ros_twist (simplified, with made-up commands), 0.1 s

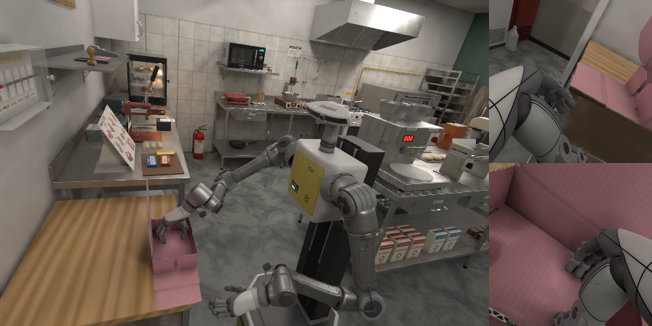R 656 -57 18, 1 0 -100, 100 2 1, 58, tips 12 12 133, 25 87 135, 7 87 135, -12 89 131. L 515 225 -12, 44 -74 -50, -86 -51 0, 61, tips 12 -12 134, 25 -89 135, 6 -89 136, -11 -90 131. Base. Camera 731 831 785, -33 -85 -40, -94 31 13

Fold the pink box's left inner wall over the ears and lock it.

right_twist: {linear: {x: 0.003, y: 0.001, z: -0.003}, angular: {x: 0.00, y: 0.00, z: 0.00}}
right_gripper: {position: 0.058}
right_thumb: {thumb_x: 0.000, thumb_y: 0.000, thumb_z: 0.000}
right_index: {index_x: 0.000, index_y: 0.000, index_z: 0.000}
right_middle: {middle_x: 0.000, middle_y: 0.000, middle_z: 0.000}
right_ring: {ring_x: 0.000, ring_y: 0.000, ring_z: 0.000}
left_twist: {linear: {x: 0.142, y: -0.010, z: -0.003}, angular: {x: 0.00, y: 0.00, z: 0.00}}
left_gripper: {position: 0.061}
left_thumb: {thumb_x: 0.000, thumb_y: 0.000, thumb_z: 0.000}
left_index: {index_x: 0.000, index_y: 0.000, index_z: 0.000}
left_middle: {middle_x: 0.000, middle_y: 0.000, middle_z: 0.000}
left_ring: {ring_x: 0.000, ring_y: 0.000, ring_z: 0.000}
cmd_vel: {linear: {x: 0.000, y: 0.000}, angular: {z: 0.00}}
